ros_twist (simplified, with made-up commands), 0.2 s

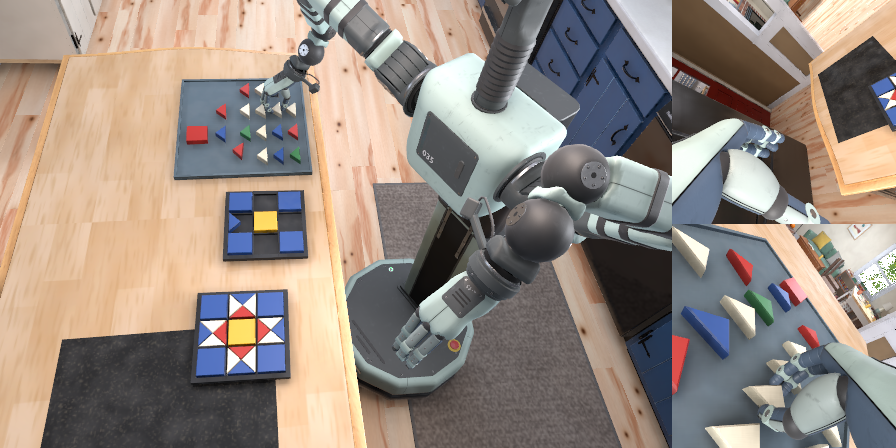R 222 -547 26, 1 1 -100, 91 -41 1, 18, tips 13 23 104, 20 54 105, 6 54 105, -8 34 54. L 474 281 413, 0 1 -100, -100 0 0, 81, tips 13 10 103, 18 -89 104, 3 -89 105, -11 -90 102. Base. Camera 760 390 1021, -38 -42 -82, -82 57 8

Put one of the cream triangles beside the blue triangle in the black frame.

right_twist: {linear: {x: 0.002, y: -0.003, z: 0.044}, angular: {x: 0.00, y: 0.00, z: 0.00}}
right_gripper: {position: 0.003}
right_thumb: {thumb_x: 0.000, thumb_y: 0.000, thumb_z: 0.000}
right_index: {index_x: 0.000, index_y: 0.000, index_z: 0.000}
right_middle: {middle_x: 0.000, middle_y: -0.005, middle_z: 0.002}
right_ring: {ring_x: 0.000, ring_y: 0.000, ring_z: 0.000}
left_twist: {linear: {x: -0.001, y: -0.002, z: 0.001}, angular: {x: 0.00, y: 0.00, z: 0.00}}
left_gripper: {position: 0.081}
left_thumb: {thumb_x: 0.000, thumb_y: 0.000, thumb_z: 0.000}
left_index: {index_x: 0.000, index_y: 0.000, index_z: 0.000}
left_middle: {middle_x: 0.000, middle_y: 0.000, middle_z: 0.000}
left_ring: {ring_x: 0.000, ring_y: 0.000, ring_z: 0.000}
cmd_vel: {linear: {x: 0.000, y: 0.000}, angular: {z: 0.00}}
